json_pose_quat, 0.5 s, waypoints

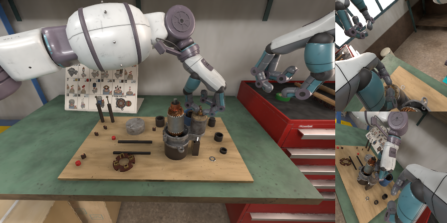R 571 -240 296, 0 0 -100, 84 54 0, 7, tips 24 39 134, 26 78 136, 9 54 93. L 652 -94 193, 0 8 -100, 37 93 7, 0, tips 24 -42 133, 27 -72 135, 9 -54 83. Base. Camera 257 1 437, 85 2 -52, 2 -100 0
{"right": {"position": [0.571, -0.240, 0.296], "rotation": [0.000, -0.482, -0.876, -0.001], "gripper": 0.007, "thumb": [0.024, 0.039, 0.134], "index": [0.026, 0.078, 0.136], "middle": [0.009, 0.054, 0.093]}, "left": {"position": [0.652, -0.094, 0.193], "rotation": [0.007, -0.189, -0.981, -0.038], "gripper": 0.000, "thumb": [0.024, -0.042, 0.133], "index": [0.027, -0.072, 0.135], "middle": [0.009, -0.054, 0.083]}, "base": [0.000, 0.000, 0.000]}

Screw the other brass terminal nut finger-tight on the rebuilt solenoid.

{"right": {"position": [0.570, -0.239, 0.297]}, "left": {"position": [0.652, -0.091, 0.196], "rotation": [-0.010, 0.221, -0.975, -0.034], "gripper": 0.003, "thumb": [0.024, -0.041, 0.133], "index": [0.026, -0.075, 0.135], "middle": [0.009, -0.054, 0.082]}}
